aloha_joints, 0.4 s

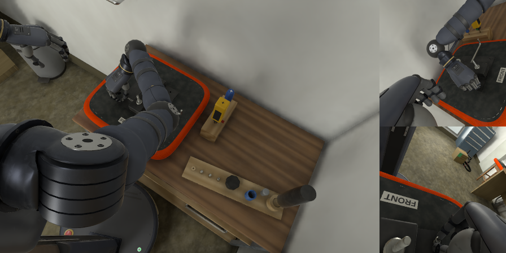R joints 41 9 -50 57 72 -91 -103, 473 -41 91, 0 0 -100, -70 71 0, 0, tips 15 36 124, 16 58 126, 6 43 72, -10 40 64, -22 39 58. L joints 21 39 -23 125 60 -77 -11, 441 131 300, 6 -9 -99, -54 84 -10, 61, tips 15 -9 125, 21 -85 126, 4 -85 125, -12 -86 122, -27 -88 109. Torso joints 839. Base. Camera 22 -361 902, 43 3 -90, 19 -98 6
[0.359, 0.684, -0.407, 2.185, 1.048, -1.347, -0.195, 0.64, 0.015, -0.009, 0.125, 0.021, -0.085, 0.126, 0.004, -0.085, 0.125, -0.012, -0.086, 0.122, -0.027, -0.088, 0.109, 0.720, 0.165, -0.876, 0.999, 1.262, -1.584, -1.802, 0.00, 0.015, 0.036, 0.124, 0.016, 0.058, 0.126, 0.006, 0.043, 0.072, -0.010, 0.040, 0.064, -0.022, 0.039, 0.058, 0.839, 0.000, 0.000, 0.000]

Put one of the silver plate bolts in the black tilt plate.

[0.361, 0.683, -0.408, 2.182, 1.048, -1.347, -0.196, 0.64, 0.015, -0.009, 0.125, 0.021, -0.086, 0.126, 0.004, -0.085, 0.125, -0.012, -0.086, 0.122, -0.027, -0.088, 0.109, 0.718, 0.154, -0.879, 0.965, 1.258, -1.569, -1.825, 0.00, 0.015, 0.038, 0.124, 0.016, 0.056, 0.125, 0.006, 0.043, 0.071, -0.010, 0.040, 0.064, -0.021, 0.039, 0.058, 0.839, 0.000, 0.000, 0.000]
